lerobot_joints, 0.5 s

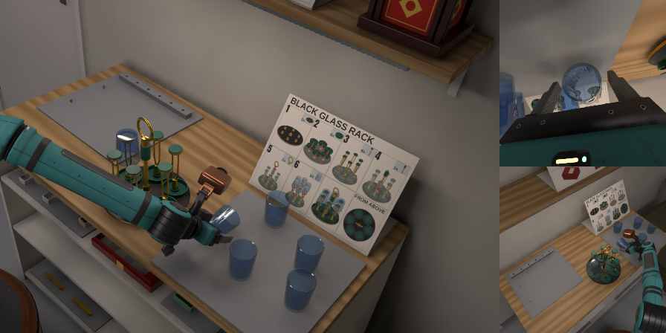R joints 71 11 105 58 48 -92, 445 -680 39, 74 -19 -65, 25 97 0, 88. Base. Camera -449 -1083 1064, 73 27 -63, 43 -90 11
{"j1.pos": 71.0, "j2.pos": 11.4, "j3.pos": 105.3, "j4.pos": 58.3, "j5.pos": 48.4, "j6.pos": -91.9, "grip.pos": 80, "forward.pos": 0.0, "left.pos": 0.0, "turn_left.pos": 0.0}

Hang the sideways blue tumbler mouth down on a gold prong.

{"j1.pos": 72.2, "j2.pos": 11.4, "j3.pos": 107.5, "j4.pos": 68.5, "j5.pos": 49.0, "j6.pos": -100.8, "grip.pos": 80, "forward.pos": -0.1, "left.pos": -0.1, "turn_left.pos": 0.0}
